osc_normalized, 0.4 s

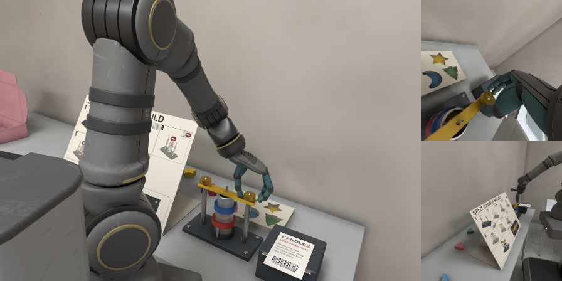R 376 -150 948, 0 0 -100, 6 -100 0, 33, tips 11 18 104, 18 64 105, 4 64 105. Base. Camera -250 -199 1313, 91 22 -36, 26 -96 7

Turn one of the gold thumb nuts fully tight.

[-0.004, 0.002, 0.036, 0.000, 0.000, 0.000, 0.11, 0.014, -0.020, 0.006, 0.000, 0.000, 0.000, 0.000, 0.000, 0.000, 0.000, 0.000, 0.000]
